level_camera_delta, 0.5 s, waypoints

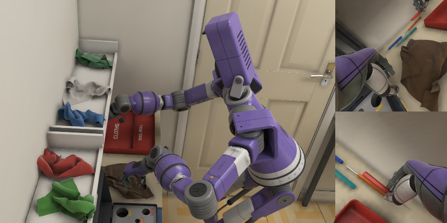R -241 1241 1453, -18 98 -3, -97 -19 -16, 8, tips 16 35 124, 22 58 125, 4 56 126, -12 52 122. L -26 1202 1125, 0 100 0, 97 0 -24, 27, tips 15 -26 125, 21 -68 126, 4 -68 126, -12 -68 122. Base. Camera 1305, 6 59 80, 100 -9 0

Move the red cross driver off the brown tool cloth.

R479510585500502500492t500514495i499493497m500496499r500499499 L500500500500500500501i500500500m500500500r500500500 B500500500
